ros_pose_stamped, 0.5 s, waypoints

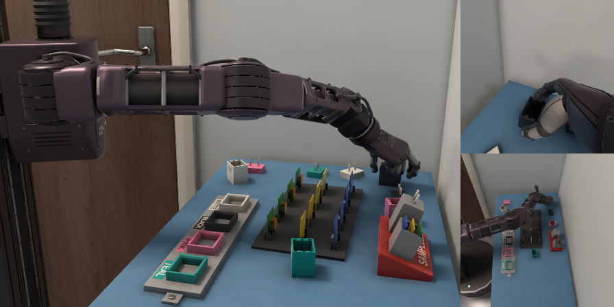R 722 -25 33, 23 42 -88, 88 -48 0, 57, tips 13 4 105, 20 74 105, 5 75 105, -9 33 56, -18 33 50. Base. Camera 262 -1033 400, 11 95 -29, 99 -12 -2
pose: {position: {x: 0.7220, y: -0.0252, z: 0.0327}, orientation: {x: -0.833, y: -0.496, z: -0.212, w: 0.124}}
gripper: {position: 0.0574}
thumb: {thumb_x: 0.0128, thumb_y: 0.0045, thumb_z: 0.1046}
index: {index_x: 0.0196, index_y: 0.0740, index_z: 0.1054}
middle: {middle_x: 0.0052, middle_y: 0.0749, middle_z: 0.1051}
ring: {ring_x: -0.0085, ring_y: 0.0333, ring_z: 0.0557}
little: {little_x: -0.0180, little_y: 0.0330, little_z: 0.0501}
base: {forward: 0.0000, left: 0.0000, turn_left: 0.000}

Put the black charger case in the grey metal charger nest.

pose: {position: {x: 0.7222, y: -0.0255, z: 0.0304}, orientation: {x: -0.833, y: -0.496, z: -0.213, w: 0.124}}
gripper: {position: 0.0472}
thumb: {thumb_x: 0.0128, thumb_y: 0.0095, thumb_z: 0.1046}
index: {index_x: 0.0196, index_y: 0.0690, index_z: 0.1054}
middle: {middle_x: 0.0052, middle_y: 0.0699, middle_z: 0.1051}
ring: {ring_x: -0.0085, ring_y: 0.0333, ring_z: 0.0558}
little: {little_x: -0.0173, little_y: 0.0326, little_z: 0.0496}
